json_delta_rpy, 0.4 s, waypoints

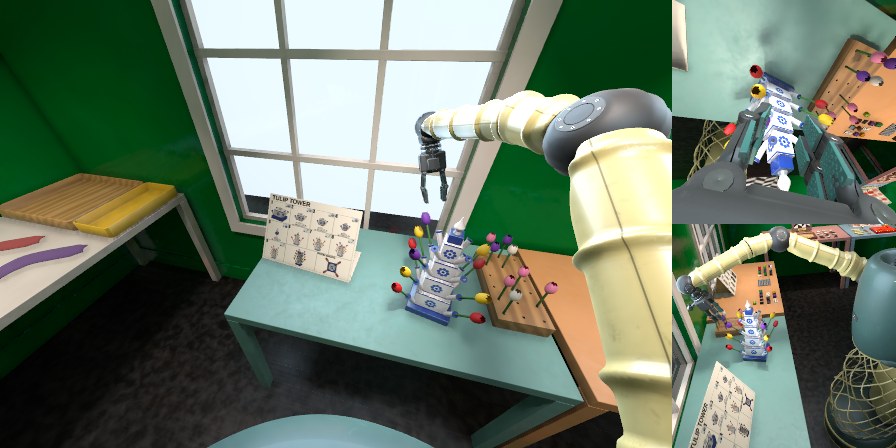R 902 -113 371, -33 -28 -90, 9 -96 26, 44. Base. Camera 134 25 792, 76 21 -61, 27 -96 0

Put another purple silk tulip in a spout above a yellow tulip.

{"arm": {"position": {"x": 39.8, "y": -133.0, "z": -23.1}, "rotation": {"roll": 7.8, "pitch": -11.8, "yaw": -0.4}}}
